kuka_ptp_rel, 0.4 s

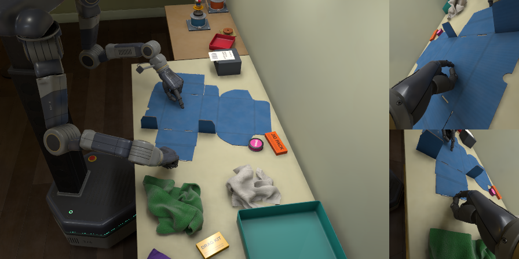R joints 65 35 -50 73 64 -90 -79, 458 -335 10, 1 1 -100, 44 90 1, 0, tips 32 78 94, 27 102 124, 5 40 64, -10 38 59, -22 38 54. L joints 46 -2 -57 104 15 -65 -25, 432 70 3, 6 -5 -100, -83 55 -7, 0, tips 33 -78 95, 29 -114 120, 6 -40 64, -10 -38 59, -22 -37 54. Torso joints 616. Base. Camera 652 -1177 1034, -7 72 -69, 99 10 0

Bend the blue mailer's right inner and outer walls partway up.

R: PTP_REL {A1 1.42, A2 -1.36, A3 4.20, A4 -3.04, A5 8.25, A6 -1.45, A7 -6.45}
R: GRIP(0.2)
R: SET_index({index_x 1.3, index_y 5.6, index_z -2.3})
L: PTP_REL {A1 0.05, A2 -0.10, A3 0.07, A4 0.04, A5 0.01, A6 0.00, A7 -0.14}
L: SET_index({index_x -0.7, index_y 3.3, index_z 0.6})
